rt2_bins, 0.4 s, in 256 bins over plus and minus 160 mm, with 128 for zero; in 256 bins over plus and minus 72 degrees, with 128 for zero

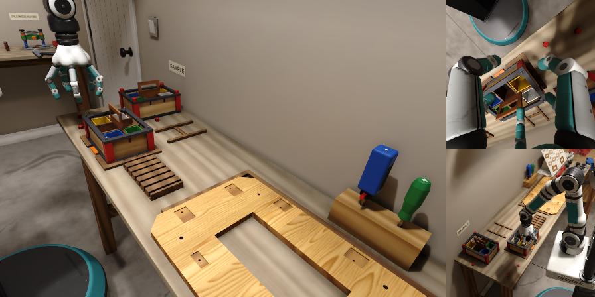R 370 -57 179, 0 -1 -100, 98 -18 1, 105, tips 0 -65 147, 56 -18 147, 34 47 147, -35 48 147, -57 -18 147. Base. Camera 19 -942 484, 68 53 -51, 64 -77 7

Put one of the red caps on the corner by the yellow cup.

0 136 178 125 128 129 128 136 128 136 128 117 131 128 121 119 128 135 119 128 138 131 128 128 128 128
